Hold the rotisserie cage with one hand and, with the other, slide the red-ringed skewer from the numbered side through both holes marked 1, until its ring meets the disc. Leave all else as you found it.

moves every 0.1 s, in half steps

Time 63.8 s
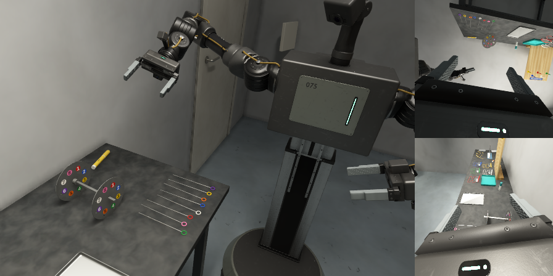C531 R460582455463536414408475529110e489558577 L597608391413540530464490407110e709613379

hold
Re494514499
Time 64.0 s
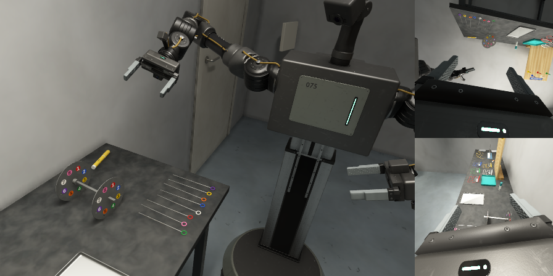C531 R460582455463537414408475529110e489558577 L597608391413540530464490407110e709613379

Re484536497
Re477552493
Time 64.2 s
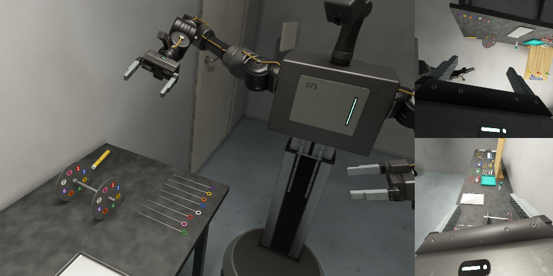C531 R460582455464536414408475529110e487561577 L597608391413540530464490407110e709613378

Re475554491
Re476554489
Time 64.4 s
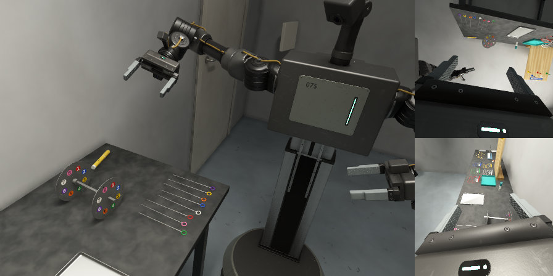C531 R460582455464536414408475529110e485567576 L597608391413540530464490407110e709613378

Re477550485
Re479544483
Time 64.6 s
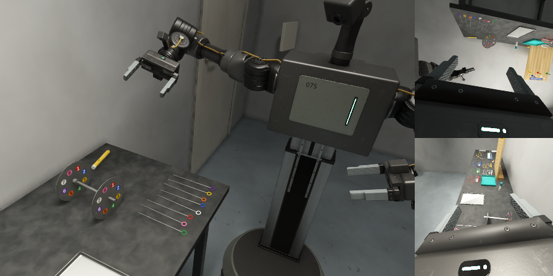C531 R460582455464536414408475529110e483572575 L597608391413540530464490407110e709613378

Re481538484
Re482536482
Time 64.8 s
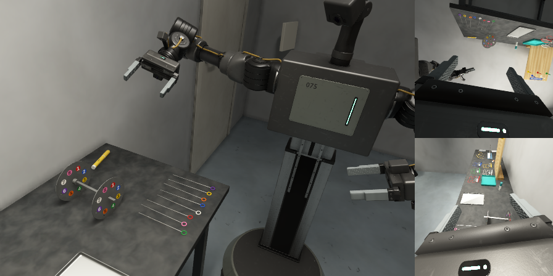C531 R460582455464536414408475529110e481576573 L597608391413540530464490407110e709614378

Re483534484
Re482532480
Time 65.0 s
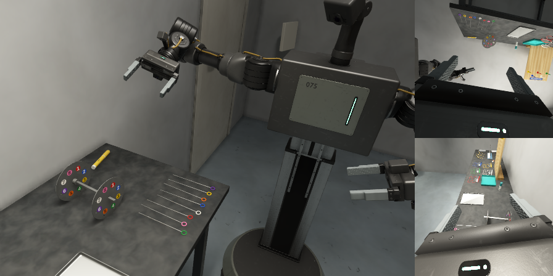C531 R460582455464536414408475529110e479580571 L597608391413540530464490407110e709613379

Re483528482
Re486526481 Le498502500
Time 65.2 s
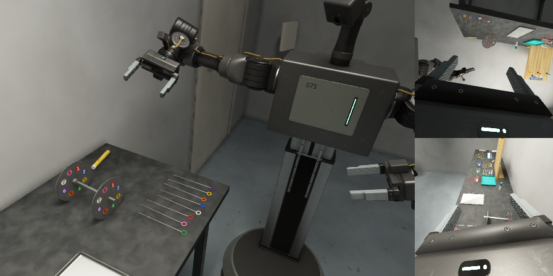C531 R460582455464536414408475528110e478583569 L597608391413540530464490407110e709614378

Re488526481
Re490520481
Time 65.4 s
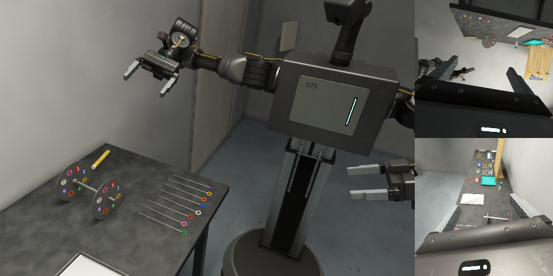C531 R460582455464536414408475529110e476585568 L597608391413540530464490407110e709614378

Re490520481
Re490520481
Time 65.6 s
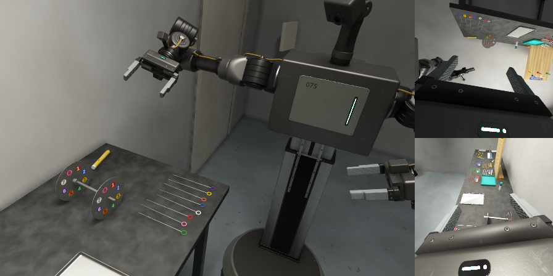C531 R460582455464536414408475529110e475587566 L597608392413540530464490407110e709614378

Re490520481
Re491516484
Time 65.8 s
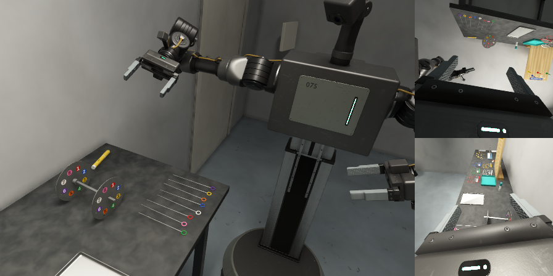C531 R460582455464536414408475529110e474590564 L597608391413540530464490407110e709614379

Re492514482
Re492514482
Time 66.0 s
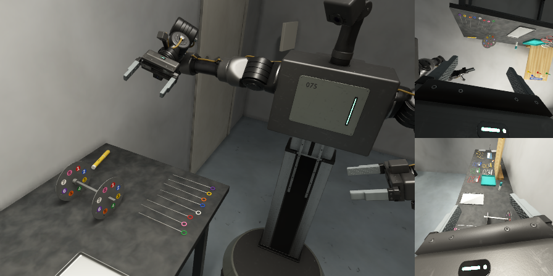C531 R460582455463536414408475529110e473591562 L597608391413540530464490407110e709614378

Re492516482
Re492516482
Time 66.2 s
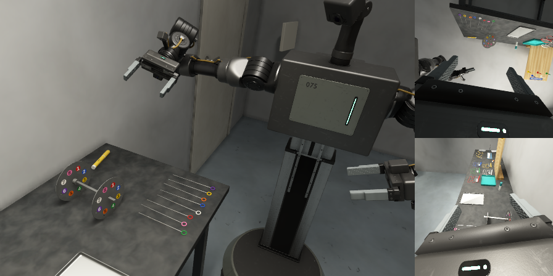C531 R460582455464536414408475529110e472593560 L597608392413540530464490407110e709614379

Re492516482
R502502498500502498460 L498496500498502500460
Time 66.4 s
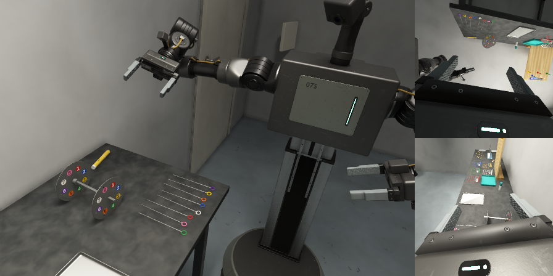C531 R460582455463536414408475529110e472595559 L597608391413540530464490407110e709614379

R506514491502506490460 L491484502492508500460
R512528484502510480460 L482472506484514499460
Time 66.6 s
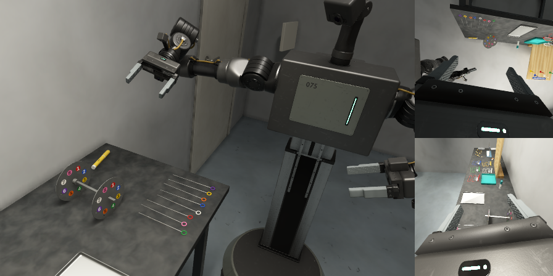C531 R461584454463539416407479531093e471594558 L596606392415541531460487409102e707612377

R517538477502516474460 L476462507478520497500
R520544476503518470460 L472456508474524496460
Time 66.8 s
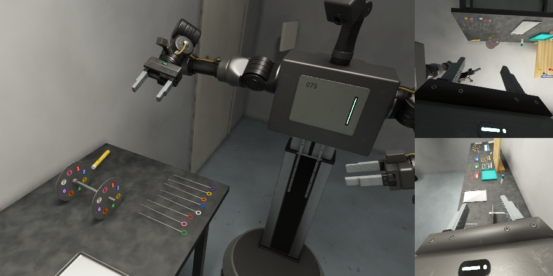C531 R463588452462543418408488537064e470590556 L593602393418545534453480414073e702608374

R522546474505520468460 L470454508474526498460
R522544476504518470460 L472456506476524499460e452432475
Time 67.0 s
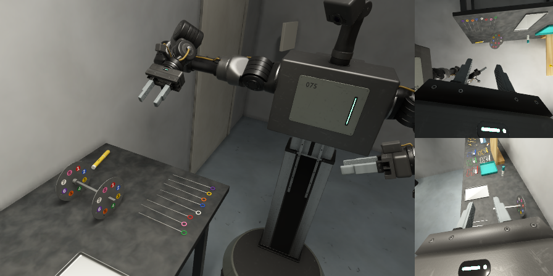C531 R465593449462549422410498543035e468585553 L590597393421549537445472421044e696602371

R518532482503514478468 L481468504480516498471e467440482
R511520488503508486500 L489478504488510499500e482458490
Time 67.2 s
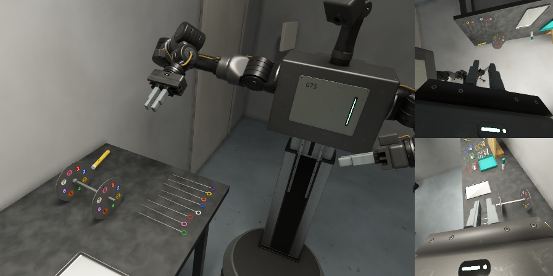C531 R466596447462552424412504547011e467581550 L588595394424552538441468426022e692595369

R510514492503506488500 L491484504492508500500e487468493
R510514490502504490500 L491486502492508500500
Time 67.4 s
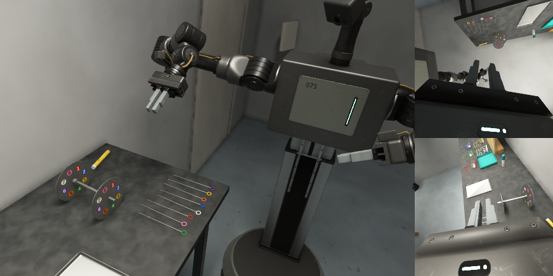C531 R467597446462554425413507549011e466579548 L587593394425553539439466429022e691592368

R511514488502504490500 L491486502492508498500
R508514492502506490500e497480485 L492486500492506498500e489474495
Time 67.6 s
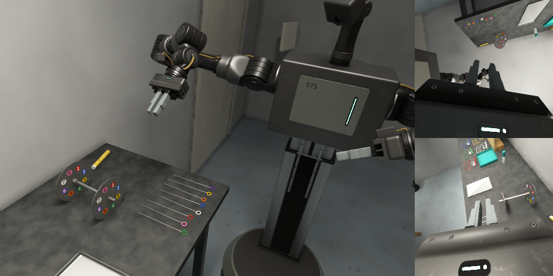C531 R469599445463556426414509550011e466577546 L586591394426554540437464431022e689589368

R508518492503510488500e498468483 L489482502490510500500e489462495
R517530487504516480500e505418485 L483470504482516500500e476436497
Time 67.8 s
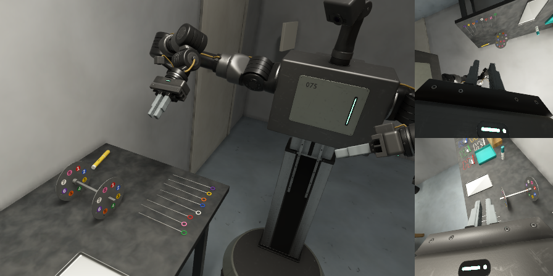C531 R469601444463558428416512553011e465574544 L585590394428556540434461436022e688586367

R527542481508520473500e512380472 L474458507476522499500e464414498
R531554482511526468500 L470452506474524498500e458404503
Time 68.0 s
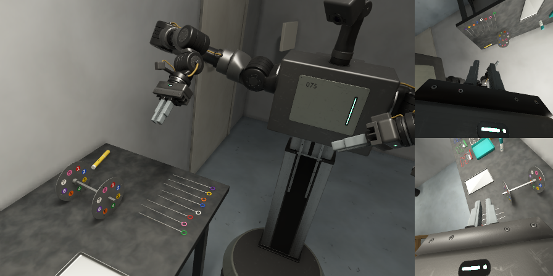C531 R472605442464564432422519560011e466564541 L582585395431560541429456445022e684577367

R534558485513528470500 L471454504472526498500e459400509
R541556480512524472500e510416406 L471454504472526498500e458400515
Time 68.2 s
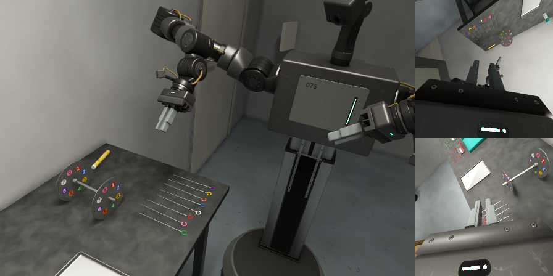C531 R476611440464570439430523568011e468551534 L579580395436565541424452457022e680567368

R541554482514524474500e506440397 L471452504472524498500e454406523
R538554484515526477500e506462391 L470452506472524498500e455406527
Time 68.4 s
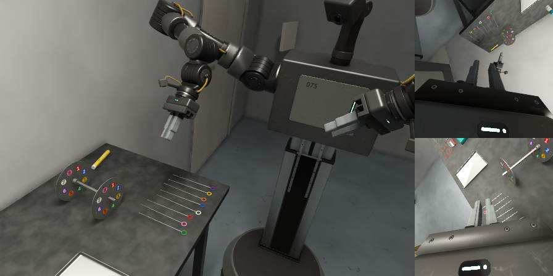C531 R480617438465577446439526575011e469544524 L576575396440570539420449469022e675557370

R538554486517528479500e508478387 L470454506474524498500e460402534
R538554488518528482500e510488388 L471454504474524498500e462402543
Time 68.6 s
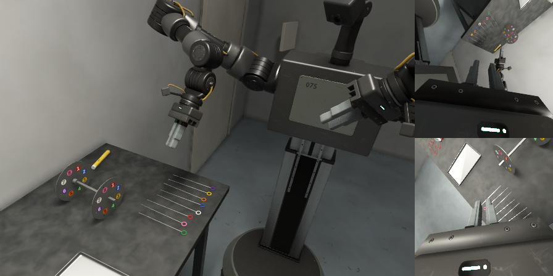C531 R484622437466582454449525582011e470541512 L573570396444574538417447481022e671547373

R535552491518530483500e518488391 L475458503476522497500e463414545
R532554493518530485500e528484391 L481466504482516498500e471432539
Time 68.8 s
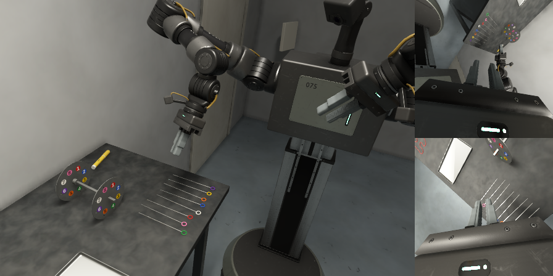C531 R487628436466587463460522589011e471540500 L570566397448577536416447492022e667538378

R529554496519532490500e534486391 L487478501488510499500e484456527
R527554498520532494500 L496490499494506501500
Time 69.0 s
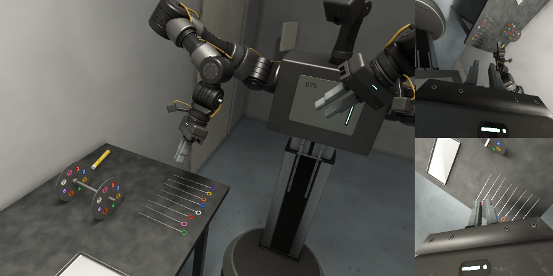C531 R490634436465590473471517594011e475538489 L569564397449579535415447496022e665533381

R523552499519532496500
R518552500518534500500
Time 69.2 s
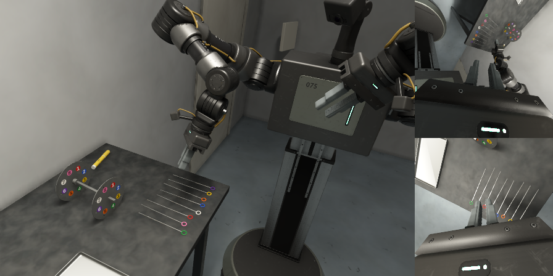C531 R492639435464592484482510598011e479539478 L569564397449579535416447497022e665532382

R512554501516534501500
R506554499513534505500
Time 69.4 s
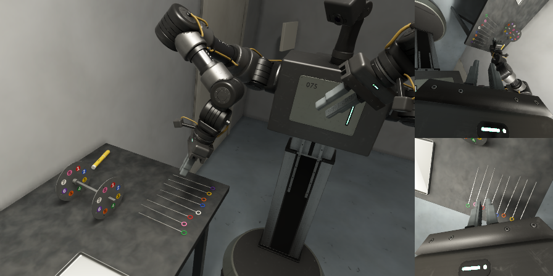C531 R494645435461592493494505600011e483541469 L569564397449579535416447497022e665532381

R500554498512534509500
R495554497510534512500e540538423
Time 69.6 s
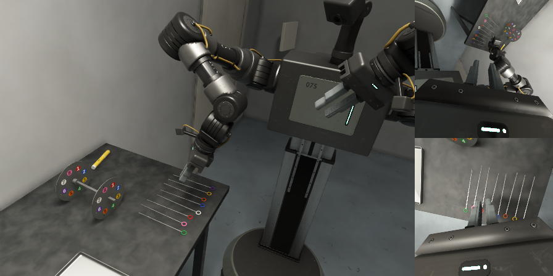C531 R493651435457590502507500600011e487545460 L569564397449579535415447497022e665532381

R491554494507534514500
R487552493507534516500
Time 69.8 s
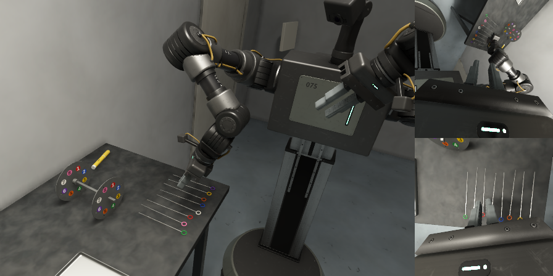C531 R492656434454588510519499598011e491549453 L569564397449579535416447497022e665532381

R483552494504534517500
R474560498504532519500
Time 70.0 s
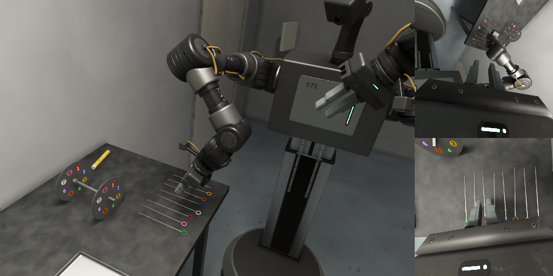C531 R490662434450585518531499595011e494555446 L569564397449579535416447497022e665532381

R471564502502526517500
R470556506502516511500
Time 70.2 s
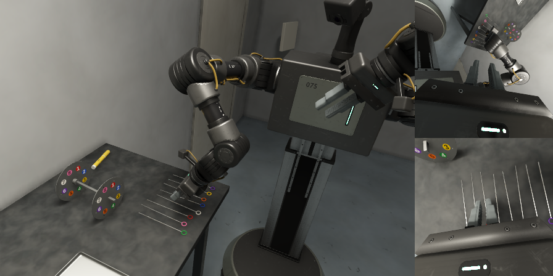C531 R487669434447581523540499592011e496563442 L569564397449579535416447497022e665532381

R476540507501508504500
R489518506
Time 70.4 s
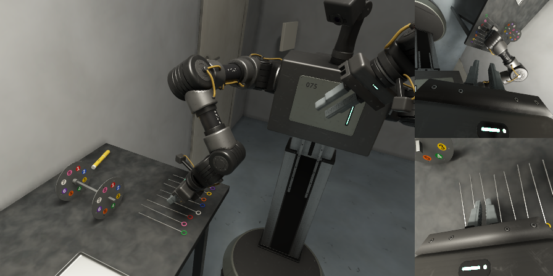C531 R485672435447581525542499591011e496567441 L569564397449579535415447497022e665532381

R497504503
hold
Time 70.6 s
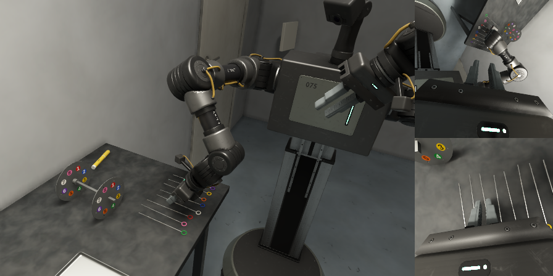C531 R485672435447581525541500591011e495568442 L569564397449579535416447497022e665532381

hold
hold
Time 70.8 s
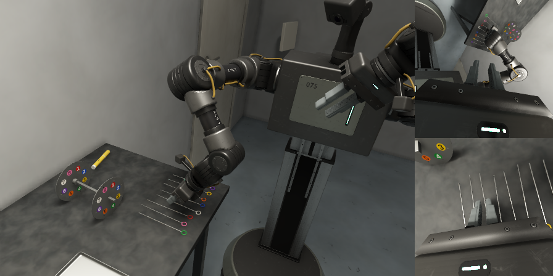C531 R485672435447581525541500591011e495568442 L569564397449579535416447497022e665532381

hold
R489516504
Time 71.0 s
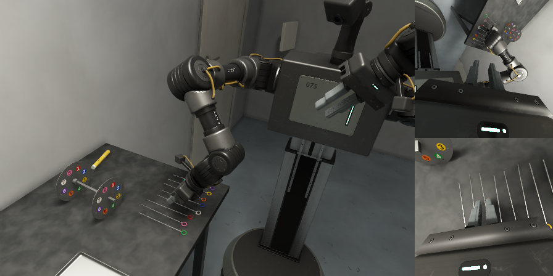C531 R485672435447581524541500591011e495568442 L569564397449579535416447497022e665532381

R479532510
R475540513e489526506
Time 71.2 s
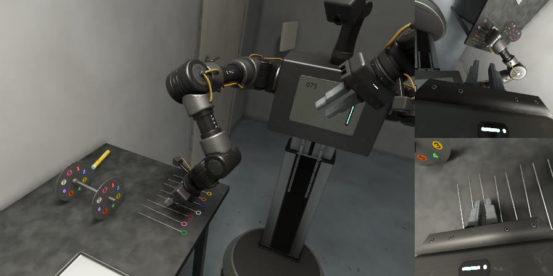C531 R482676436447581525541499591011e494570442 L569564397449579535416447497022e665532381

R477534509
R484526507
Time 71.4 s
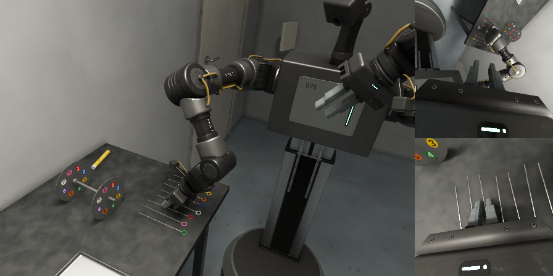C531 R480680437447581525541499591011e493573442 L569564397449579535415447497022e665532382

R491516504
R495508503
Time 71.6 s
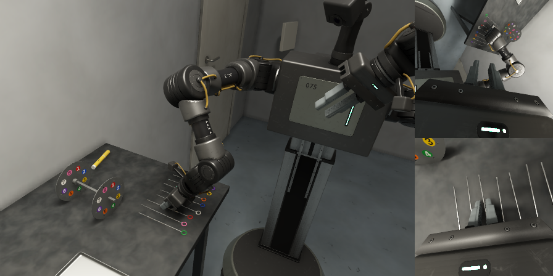C531 R479681437447581525541500591010e493574443 L569564397449579535416447497022e665532382

hold
hold
hold
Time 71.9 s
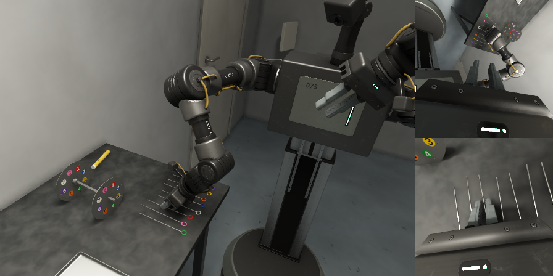C531 R479681437447581524541500591011e493574443 L569564397449579535416447497022e665532382

R498502502500500500489
hold
hold
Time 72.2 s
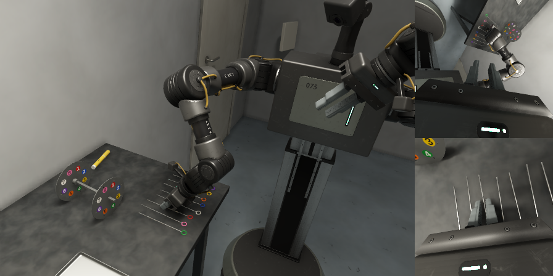C531 R479681437447581524541500591011e492574443 L569564397449579535416447497022e665532382

hold
hold
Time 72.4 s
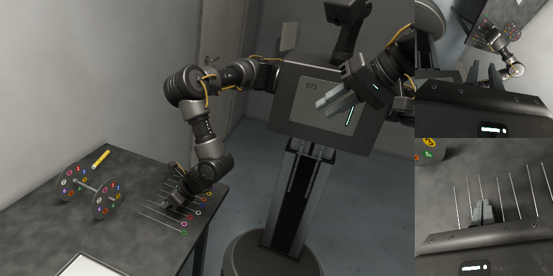C531 R479681437447581524541500591002e492574443 L569564397449579535416447497022e665532382

hold
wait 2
R500470500
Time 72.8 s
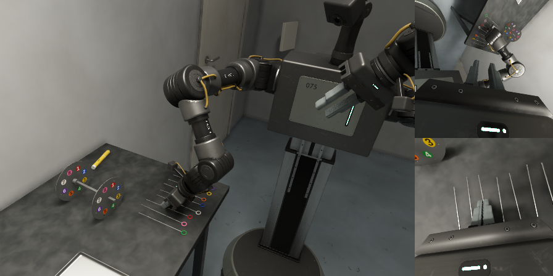C531 R479681437447581524541500591002e492574443 L569564397449579535416447497022e665532382

R502436498
R513410495499500494500
